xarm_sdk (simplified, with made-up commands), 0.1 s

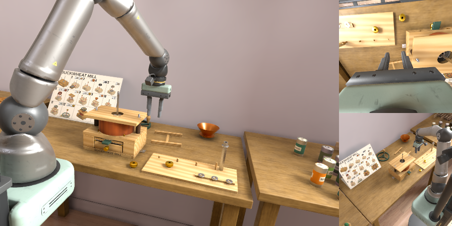R 435 -254 201, 0 0 -100, 1 100 0, 33. Base. Camera -475 -470 499, 94 16 -30, 20 -98 10
arm.set_servo_cartesian([434.7, -254.2, 201.2, 180.0, -0.2, 179.6])
arm.set_gripper_position(255)
base.move(0.0, 0.0, 0.0)

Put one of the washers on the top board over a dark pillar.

arm.set_servo_cartesian([415.4, -299.0, 186.2, 180.0, -0.1, 179.6])
